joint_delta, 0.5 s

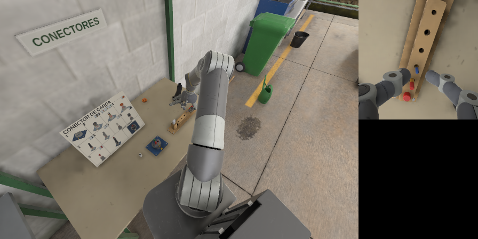R joints 47 60 17 82 -28 46 -70, 587 -360 85, 6 5 -100, 85 52 7, 23, tips 0 -24 176, 30 125 157, 0 22 178, -30 124 157. Torso joints 901. Base. Camera 2 114 942, 50 -34 -80, -57 -82 0

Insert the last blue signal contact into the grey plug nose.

R493522492490499478511501t500500500i500500500m500500500r500500500 B500500500
